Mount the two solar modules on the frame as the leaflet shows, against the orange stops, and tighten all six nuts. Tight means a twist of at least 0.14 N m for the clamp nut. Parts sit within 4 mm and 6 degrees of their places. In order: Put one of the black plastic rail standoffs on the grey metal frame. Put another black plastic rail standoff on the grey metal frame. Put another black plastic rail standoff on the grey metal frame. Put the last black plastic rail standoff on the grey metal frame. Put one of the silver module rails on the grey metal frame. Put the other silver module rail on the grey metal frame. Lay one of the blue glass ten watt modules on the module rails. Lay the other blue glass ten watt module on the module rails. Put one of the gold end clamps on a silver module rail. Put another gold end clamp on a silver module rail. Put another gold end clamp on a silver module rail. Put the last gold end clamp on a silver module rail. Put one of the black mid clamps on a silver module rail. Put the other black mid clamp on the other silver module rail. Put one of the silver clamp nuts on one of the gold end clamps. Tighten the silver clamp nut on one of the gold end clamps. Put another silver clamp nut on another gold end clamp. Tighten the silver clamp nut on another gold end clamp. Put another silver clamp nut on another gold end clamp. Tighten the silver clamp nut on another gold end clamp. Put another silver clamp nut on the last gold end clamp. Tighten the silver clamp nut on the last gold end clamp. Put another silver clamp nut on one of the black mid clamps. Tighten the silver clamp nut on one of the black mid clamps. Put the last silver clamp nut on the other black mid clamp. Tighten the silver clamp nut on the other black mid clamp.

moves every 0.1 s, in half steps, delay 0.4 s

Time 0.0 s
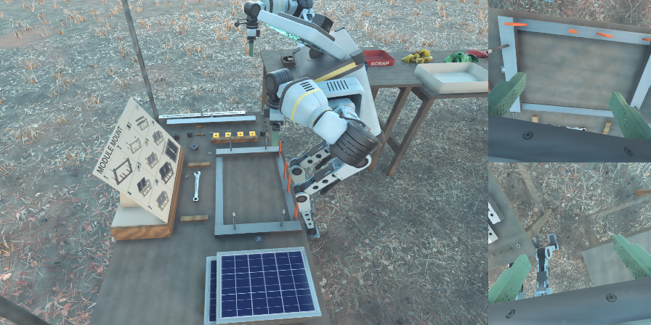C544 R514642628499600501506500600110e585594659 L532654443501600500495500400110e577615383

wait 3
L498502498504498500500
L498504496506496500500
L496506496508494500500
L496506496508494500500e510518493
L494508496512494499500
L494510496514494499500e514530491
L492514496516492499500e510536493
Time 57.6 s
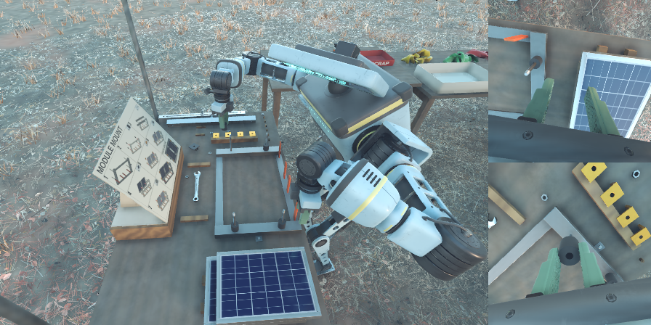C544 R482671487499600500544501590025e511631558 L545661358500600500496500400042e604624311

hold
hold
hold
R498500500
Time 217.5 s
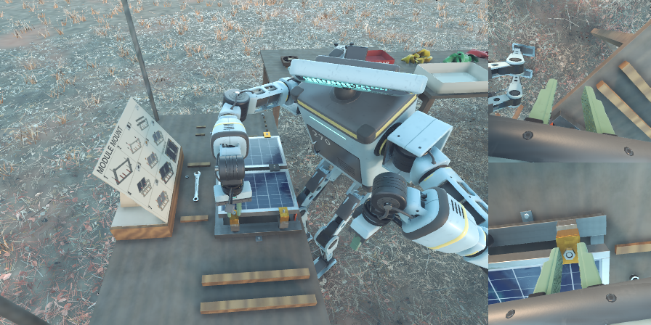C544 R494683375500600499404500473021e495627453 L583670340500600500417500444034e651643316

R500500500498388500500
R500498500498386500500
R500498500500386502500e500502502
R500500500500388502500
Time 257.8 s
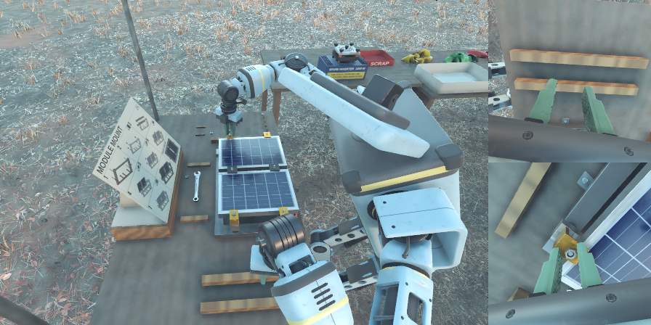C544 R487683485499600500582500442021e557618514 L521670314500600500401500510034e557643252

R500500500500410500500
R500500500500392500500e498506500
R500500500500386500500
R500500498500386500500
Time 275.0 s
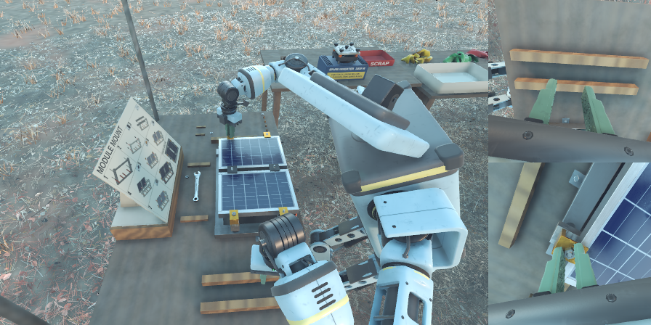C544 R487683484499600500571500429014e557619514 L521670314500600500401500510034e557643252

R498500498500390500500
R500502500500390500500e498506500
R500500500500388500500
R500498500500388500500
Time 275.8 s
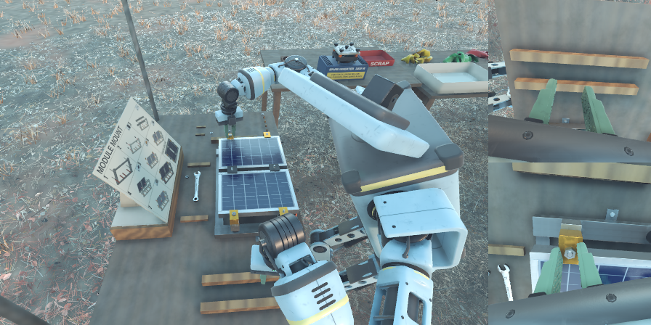C544 R487683484499600500589501545021e557621515 L521670314500600500401500510034e557643252

R500498500500388500500
R500500500500390500500
R500500500500390500500e500502500
R500500500500388500500
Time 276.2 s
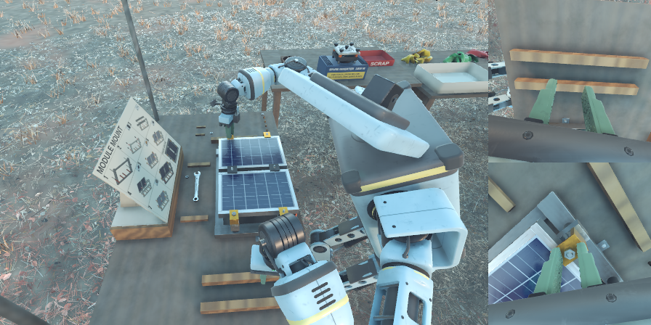C544 R487683484499600499528501596021e557622515 L521670314500600500401500510034e557643252

R500500500500390500500
R500502500500390500500e500504500
R500500500500388500500
R500498500500388500500
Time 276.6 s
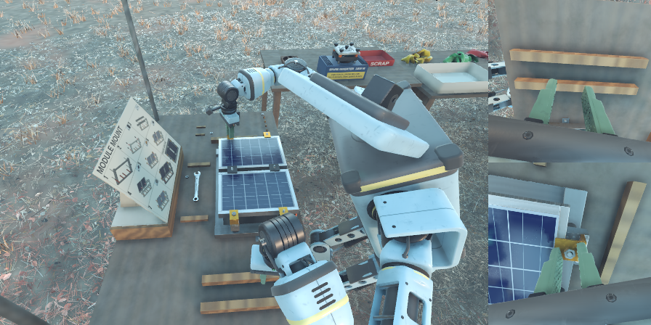C544 R487683484500600500448500586021e557624515 L521670314500600500401500510034e557643252

R500500500500390500500e500502500
R500500500498390500500
R500500500498388500500
R500502500500390500500e500504502
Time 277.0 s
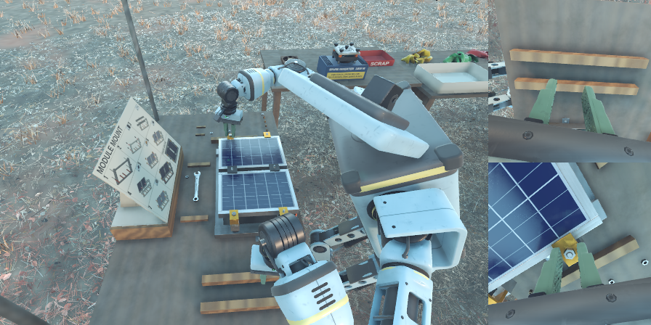C544 R487683484500600500402500520021e557625516 L521670314500600500401500510034e557643252

R500500500500404502487
R500498498500480500500
R500500500500562500500e500496502
R500500500500602500500
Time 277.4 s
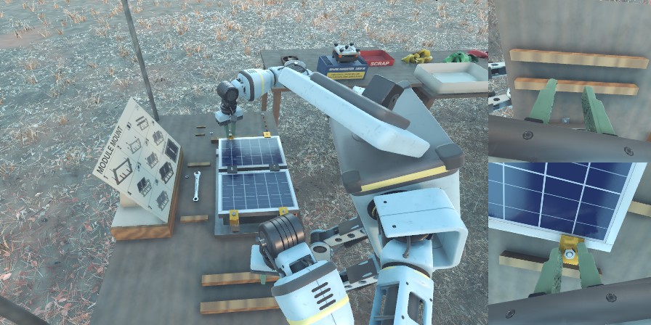C544 R487683484500600500418500443021e557626516 L521670314500600500401500510034e557643252

R500500500500612500500e500494500
R500500500500612500500
R500500500500610500500e500492498 Le500498500
R500500500500610500500
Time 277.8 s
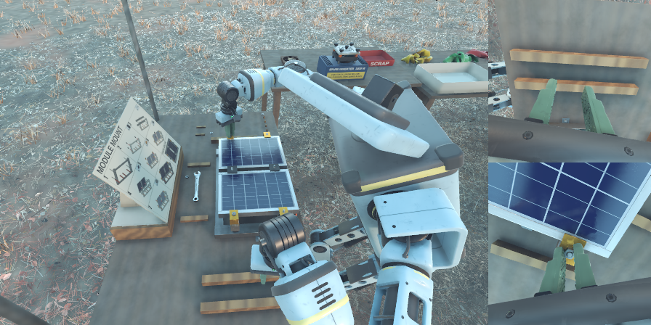C544 R487683484499600500417499445012e557626516 L521670314500600500401500510034e557643252

R500500500502610498500
R500500500500612498500e498492496
R500500500500612500500
R500500500500612500500
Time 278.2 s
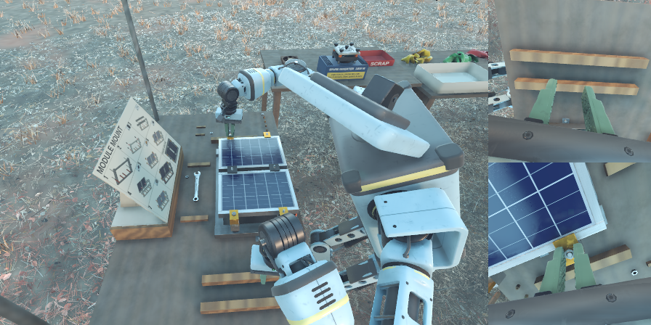C544 R487683484499600499403499523012e557625516 L521670314500600500401500510034e557643252

R500500500500612500500e502494500
R500500500500612500500
R500500500500610500500
R500500500500610498500e500494498
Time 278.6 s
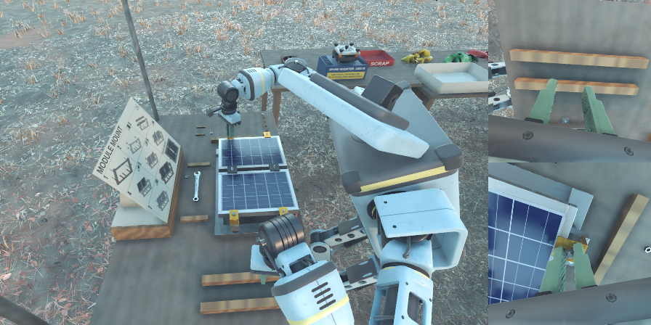C544 R487683484499600500451500587012e557624515 L521670314500600500401500510034e557643252

R500500500500612498500
R500500500502610500500e500492498
R500500500502610500500
R500500500500610500500e500492498
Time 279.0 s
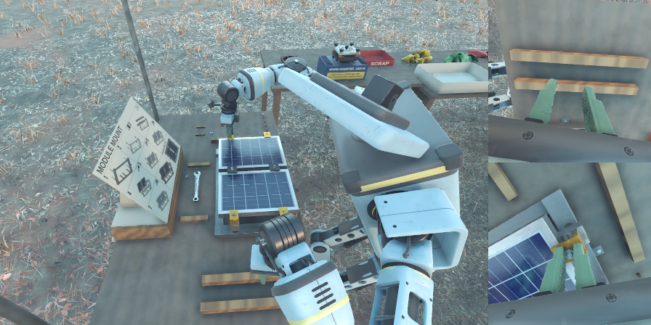C544 R487683484499600499531501595012e557623515 L521670314500600500401500510034e557642252

R500500498500612500500
R500500498500612500500e500492498
R500500500500610500500
R500500500500612500500e500492498
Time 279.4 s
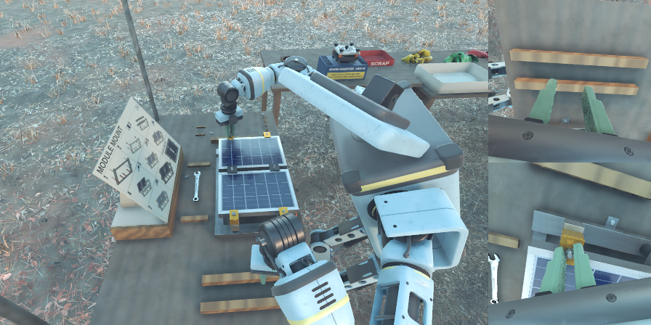C544 R487684484500600500590500543012e557622515 L521670314500600500401500510034e558642252

R500500500500604500500
R500500500500566500500
R500500500500524500500
hold
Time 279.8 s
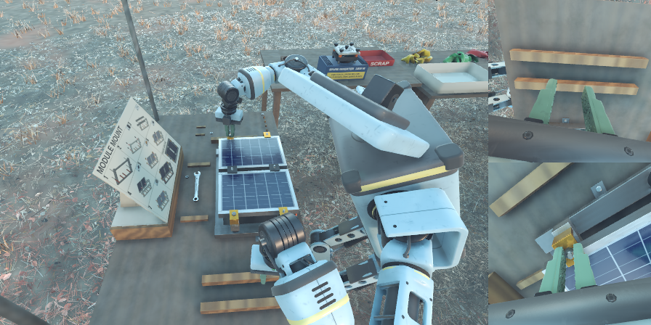C544 R487684484499600500593500463012e557620515 L521670314500600500401500510034e557642252

hold
R500500500500454500510e498498498
R500500500500408500509
R500500498500388500500
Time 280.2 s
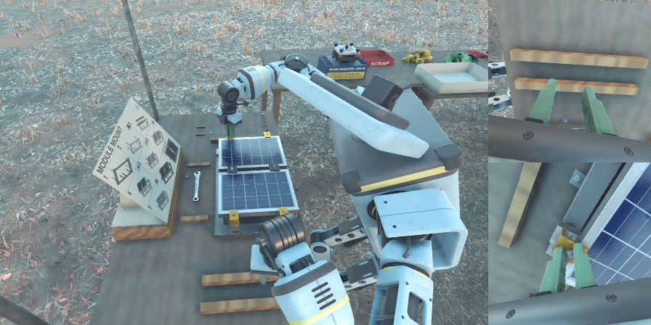C544 R487684484499600500571500430012e557620515 L521670314500600500401500510034e557643252

R500500500500388500500e498504500
R500500500500386500500
R500498500500388500500
R500500500500388498500e500504500
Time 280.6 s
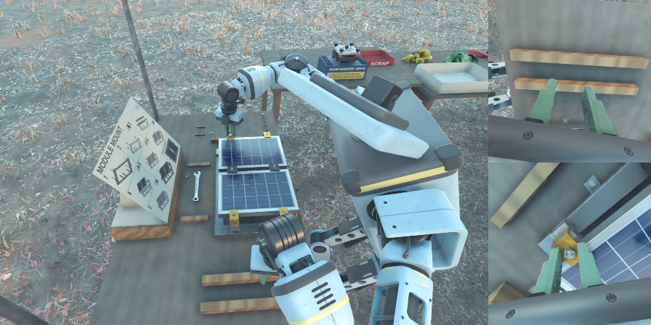C544 R487684484499600500594501466021e557620515 L521670314500600500401500510034e557643252

R500500500500386500500
R500500500498386500500
R500500500500388500500e500508502
R500500500500388500500 Le498506502
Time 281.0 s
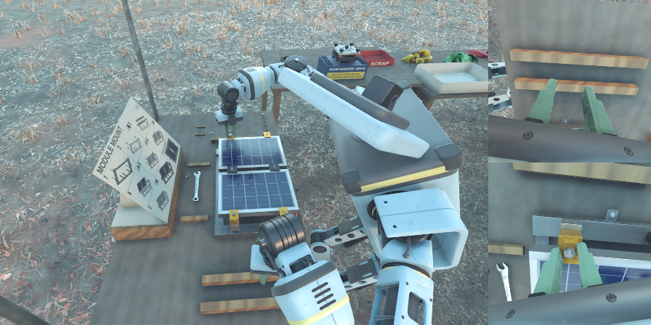C544 R487683484499600500588501547021e557622515 L521670314500600500401500510034e557643252

R500500500500388500500
R500502502500388500500e498506500
R500500500500386500500
R500498500500386500500e500502500
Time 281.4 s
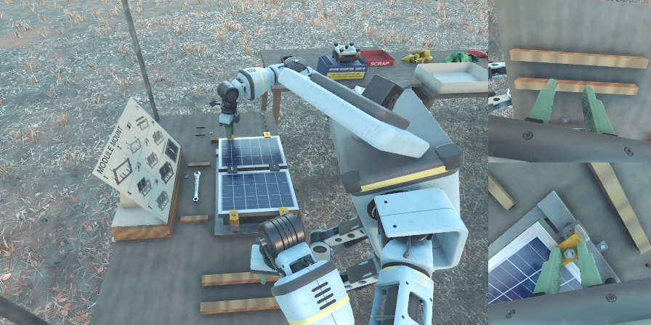C544 R487683484499600500524500597021e557623515 L521670314500600500401500510034e557642252

R500500500500388500500
R500498500498388500500
R500500500498388500500e500504500
R500500500500386500500
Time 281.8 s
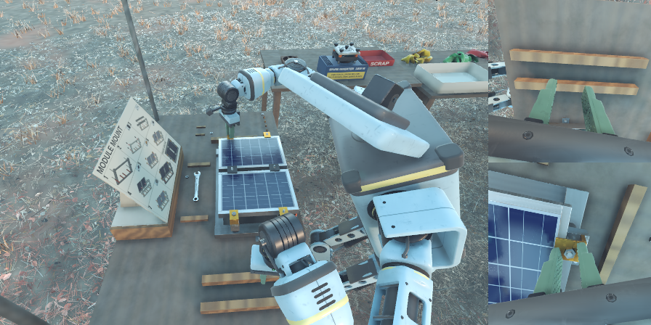C544 R487683484500600500444500583021e557624515 L521670314500600500401500510034e557643252

R500500498500386500500e498502498
R500502498500388500500
R498500500500388502500e500502502
R500500502500388502500
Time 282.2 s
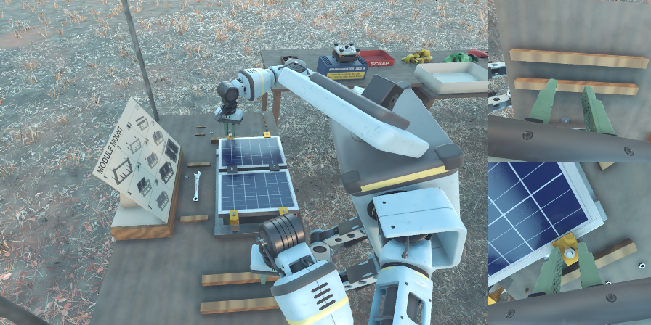C544 R487683485500600499401500515021e557625516 L521670314500600500401500510034e557644252

R500498500500386500500
R500500500500386500500e502502502
R500500500500402500479
R500500500500480500500
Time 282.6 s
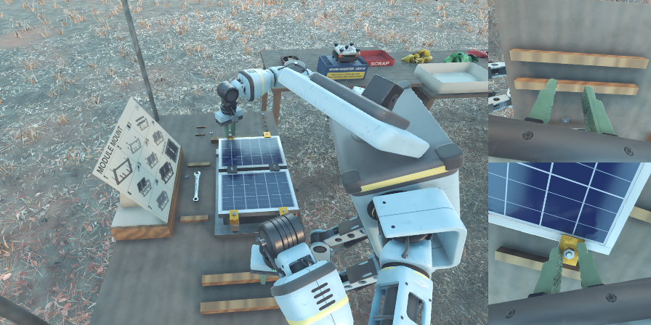C544 R487683484499600500422499437021e557626516 L521670314500600500401500510034e557643252

R500500500500564500500e500496500
R500500498500604500500
R500502498500612500500
R500502498500614500500e498496500
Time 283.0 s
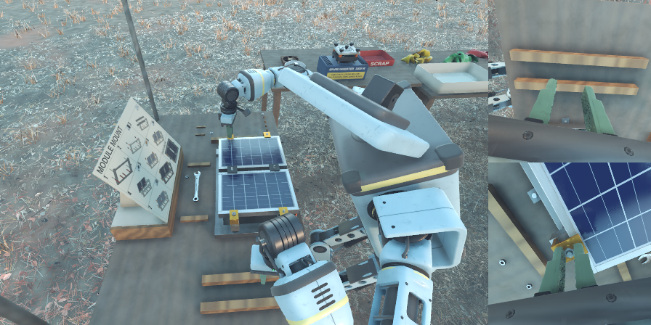C544 R487683484499600500483500401012e557627516 L521670314500600500401500510034e557643252

R500502498500614500500
R500502498500612500500e500494500
R500502498500612500500
R500502498500612500500e500492498 Le500496500
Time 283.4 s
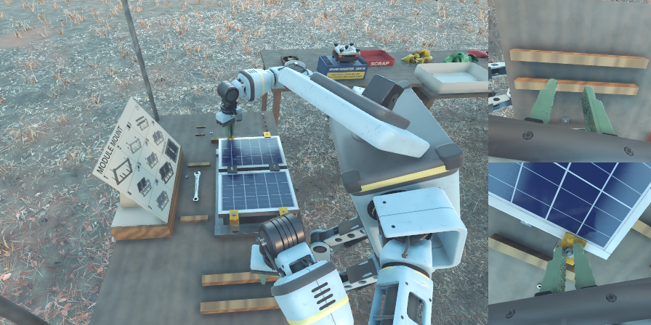C544 R487683485499600500421499439012e557627516 L521670314500600500401500510034e557643252

R500502498500612500500
R500502498500614500500
R500502498498614500500e498496498
R500502498498612500500
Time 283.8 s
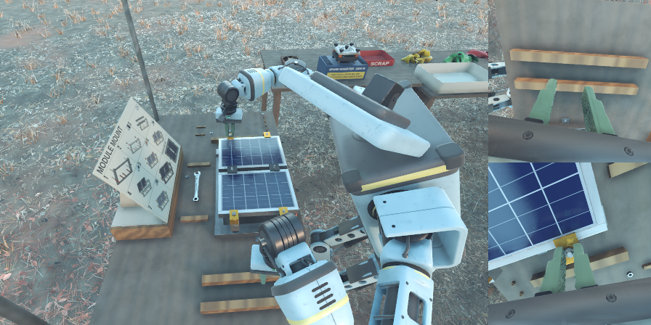C544 R487683485499600500402499518012e557625516 L521670314500600500401500510034e557643252

R500502498500612500500e500492498
R500502498500614500500
R498502500500612500500
R498502500500612500500e498490496
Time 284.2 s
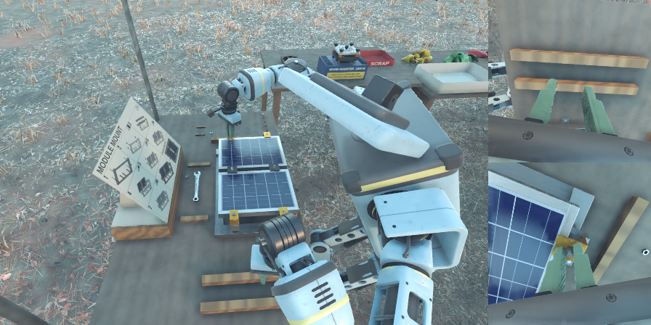C544 R487683484499600500447500585012e557624516 L521670314500600500401500510034e557643252

R498502500500614500500
R500502500500614500500
R500502500500612500500e498496498
R500502500500614500500
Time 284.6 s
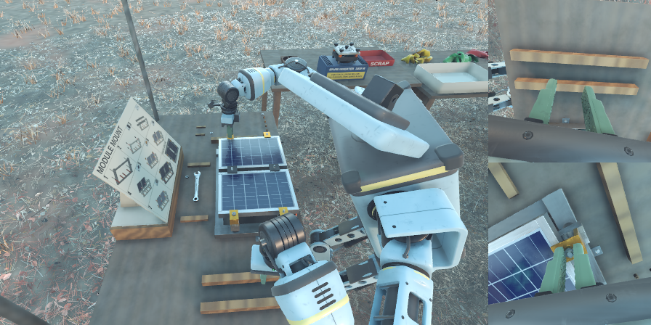C544 R487683484499600500527500596012e557623515 L521670314500600500401500510034e557643252

R500502500500610500500
R500502500500582500500e500494498
R500500500500474500500
hold
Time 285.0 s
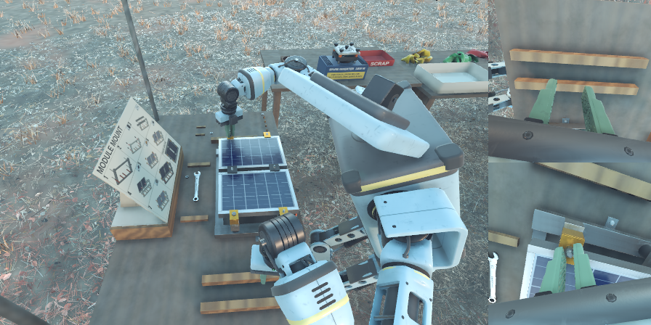C544 R487683484499600500590500544012e557622515 L521670314500600500401500510034e557643252

hold
hold
hold
R500500500500512500500
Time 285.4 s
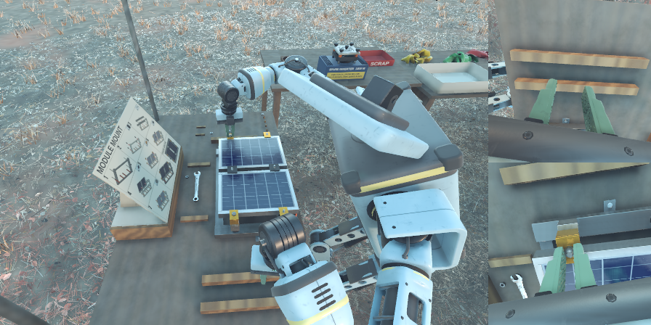C544 R487683484499600500597501525012e557621515 L521670314500600500401500510034e557643252

R500500500500524500500
R500500500500520500500
hold
hold
R500500502500502500510
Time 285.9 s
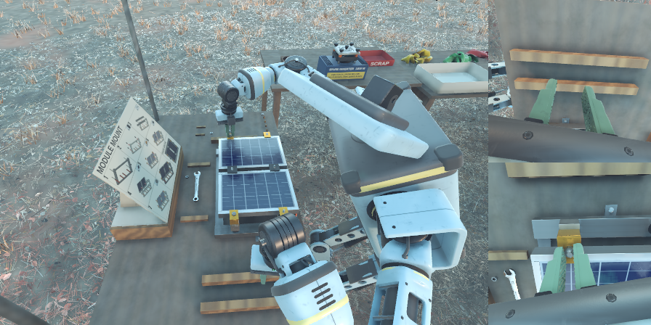C544 R487683484499600500597501524012e557621515 L521670314500600500401500510034e557643252

R500500502500502500509
R500500500
hold
R500496500
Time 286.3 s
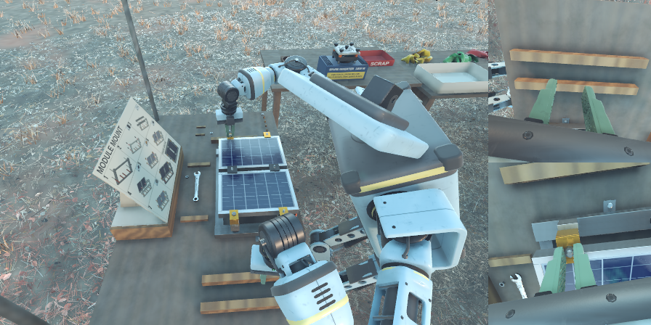C544 R487683484499600500599501517012e557622515 L521670314500600500401500510034e557643252

R498480506500498500500
R497464516500494500506
R496472536500484500500
R495492556500474500500e511500509
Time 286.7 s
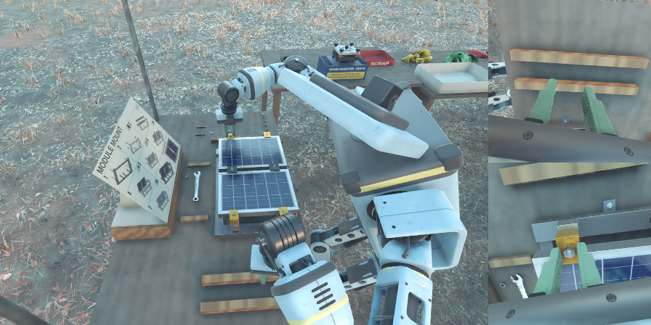C544 R487683484499600500599501516021e557622515 L521670314500600500401500510034e557643252

R492514575500468500500e513506511
R491530583500466500500
R493546591500466498500
R491548591500468500500
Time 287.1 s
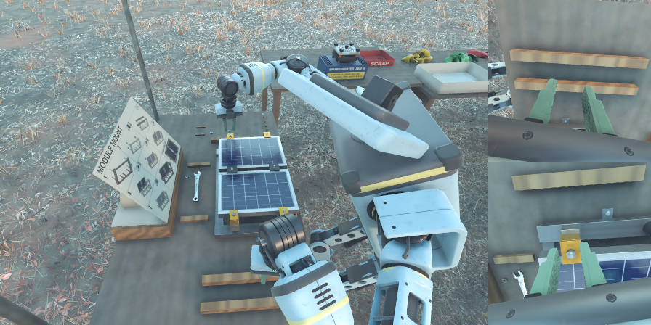C544 R486678490499600500597501524027e558620516 L521670314500600500401500510034e557643252

R489552591500468502500
R491554591500466502500
R491554587502464500500
R493550581502466500500e479526487
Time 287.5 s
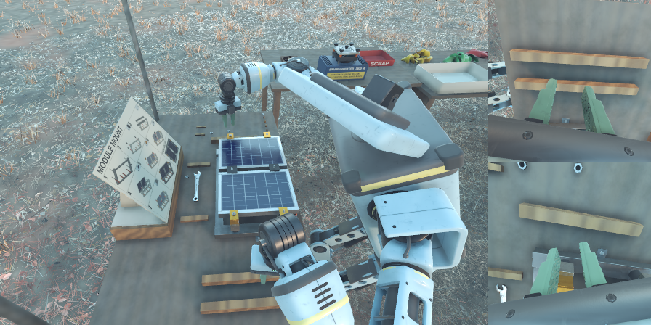C544 R485685508500600499588500547027e561624518 L521670314500600500401500510034e557643252

R493542551500478500500e483516485
R497532522e490514493
R498518504
R500506502
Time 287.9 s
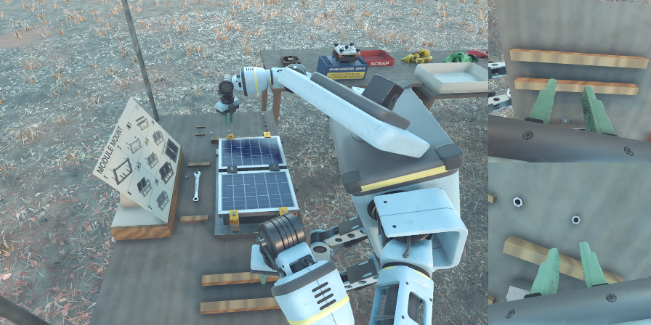C544 R483697527500600499574501567027e559631518 L521670314500600500401500510034e557643252

hold
hold
hold
hold
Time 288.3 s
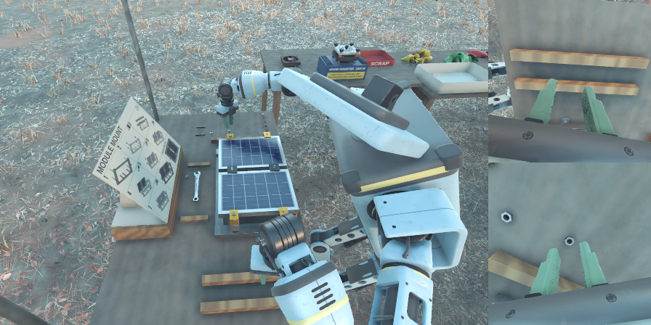C544 R482702532500600499569501572027e556635516 L521670314500600500401500510034e557643252

R500500498
hold
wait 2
R500516500502498500500
R502534500
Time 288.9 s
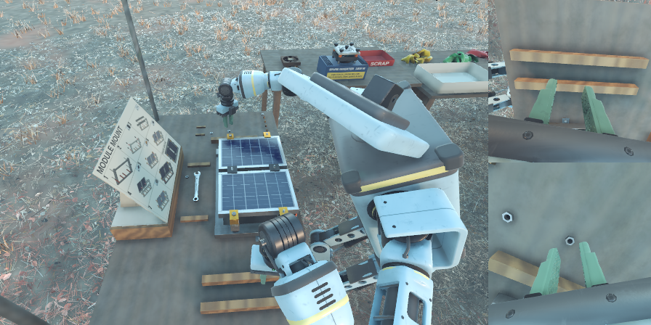C544 R482702532500600499569501572027e556635516 L521670314500600500401500510034e557643252

R502540500
R500532500
R500524500500500502500
R500520500
R500512500
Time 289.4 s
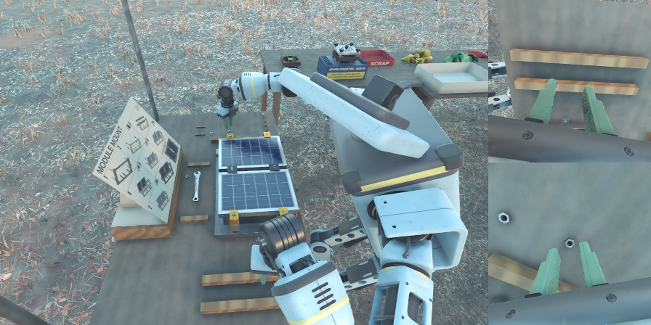C544 R482706532500600500569500573027e556636516 L521670314500600500401500510034e557643252

hold
hold
R500500500500500500473
hold
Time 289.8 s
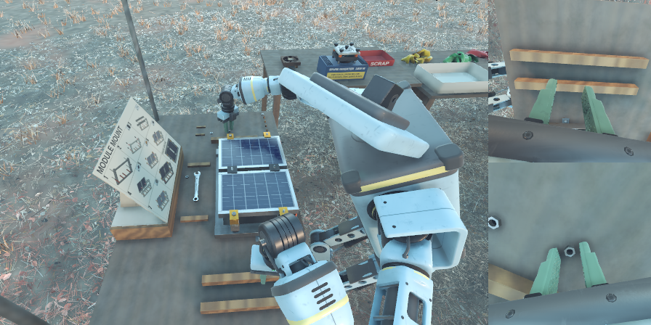C544 R482711532499600500569500573027e556639516 L521670314500600500401500510034e557643252

hold
hold
hold
hold
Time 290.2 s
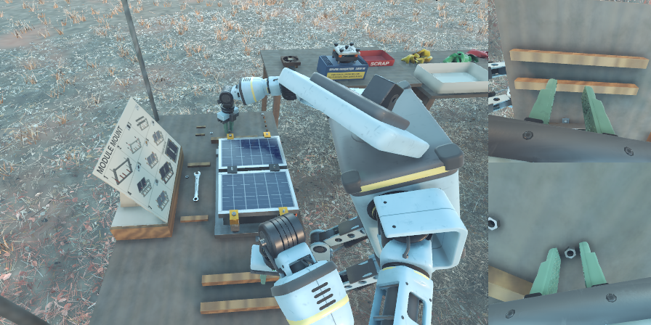C544 R482712532499600500569500573024e556639515 L521670314500600500401500510034e557643252

R500474500
R504446496
R521426481500492500500
R542426461500484498500e556456537
R561436444498476498500e571460542
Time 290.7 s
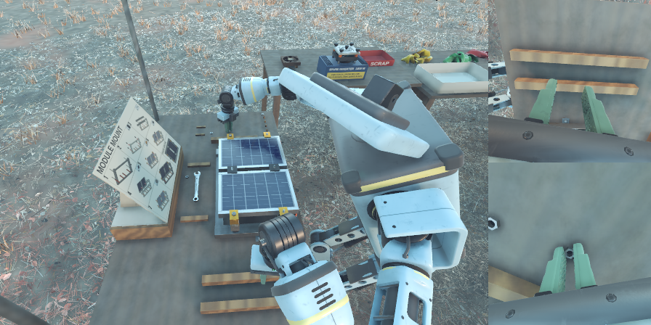C544 R482712532499600500569500573012e556639515 L521670314500600500401500510034e557643252

R572450434498472498500e572472540
R576456427498470498500e572484534
R576458427498470498500e564488526
R576460427498470498500
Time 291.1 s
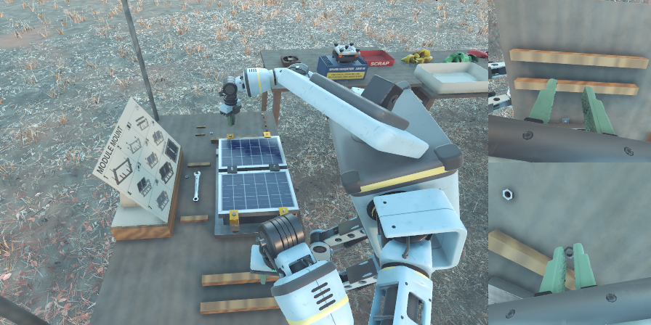C544 R488697526499600501563500578012e563632521 L521670314500600500401500510034e557643252

R578458427500470498500
R578458427500470498500
R576458427498468498500
R574460430498470498500
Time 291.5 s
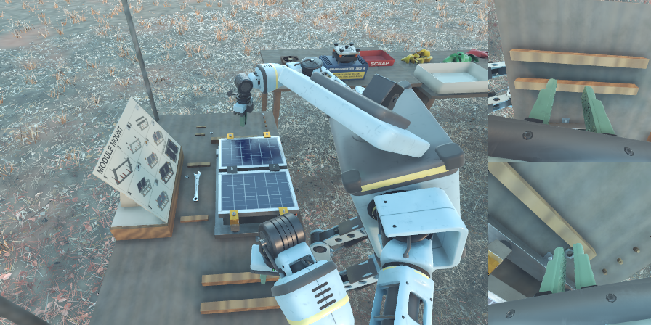C544 R504687511499600500544501590012e578628528 L521670314500600500401500510034e557643252

R568464436498472498500
R549484453498480498500
R527506474500490498500
R509512489
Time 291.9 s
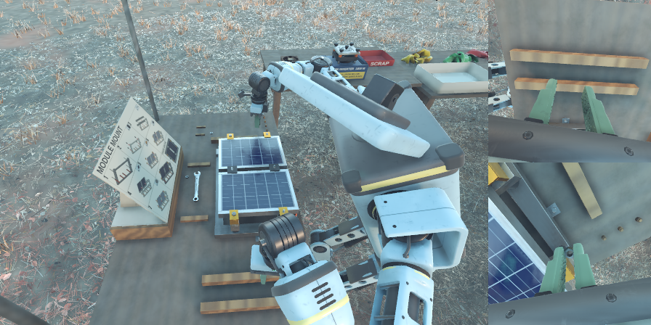C544 R520678496499600500523500597012e588627531 L521670314500600500401500510034e558643252

hold
hold
hold
R500502500
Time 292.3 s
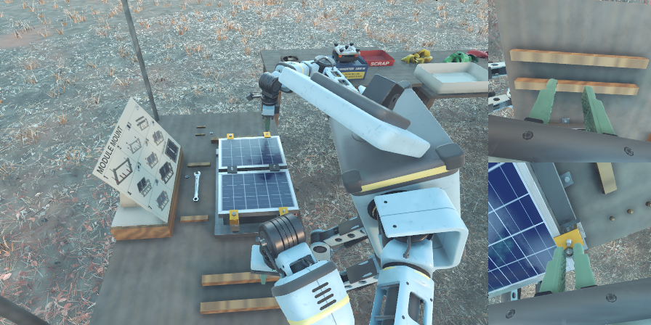C544 R529676487499600500511500599012e592628532 L521670314500600500401500510034e558643252

R500506500498500502500
R500510500
R500512500
R500512500
R500510500500500502500
R500510500
